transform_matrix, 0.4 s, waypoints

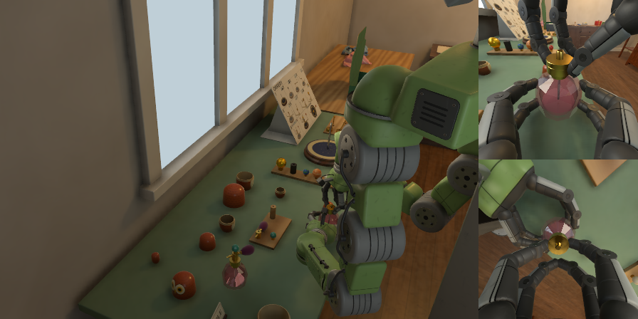R 425 -146 915, 4 -2 -100, 98 -18 4, 24, tips 17 -19 146, 18 21 146, -18 4 145, -18 -5 145. L 428 -124 856, 48 -83 -29, -87 -50 -1, 60, tips 19 38 146, 18 -38 147, -18 -38 146, -18 39 145. Base. Camera -319 790 1766, 70 -50 -51, -57 -82 2
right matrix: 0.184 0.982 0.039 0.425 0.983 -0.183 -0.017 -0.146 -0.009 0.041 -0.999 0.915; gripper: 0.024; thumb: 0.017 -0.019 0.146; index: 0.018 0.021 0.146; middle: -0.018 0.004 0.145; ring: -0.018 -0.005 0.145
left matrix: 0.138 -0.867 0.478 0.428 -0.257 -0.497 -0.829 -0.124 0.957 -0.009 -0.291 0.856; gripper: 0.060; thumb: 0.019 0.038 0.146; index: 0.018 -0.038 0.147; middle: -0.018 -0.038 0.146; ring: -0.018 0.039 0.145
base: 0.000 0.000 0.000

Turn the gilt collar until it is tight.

right matrix: 0.306 0.951 0.035 0.423 0.952 -0.305 -0.022 -0.145 -0.010 0.040 -0.999 0.914; gripper: 0.009; thumb: 0.018 0.006 0.134; index: 0.016 -0.017 0.125; middle: -0.018 -0.030 0.120; ring: -0.018 0.029 0.121
left matrix: 0.144 -0.864 0.482 0.427 -0.254 -0.503 -0.826 -0.124 0.956 -0.004 -0.292 0.853; gripper: 0.045; thumb: 0.018 0.010 0.138; index: 0.024 0.003 0.131; middle: -0.012 0.004 0.133; ring: -0.012 -0.003 0.133
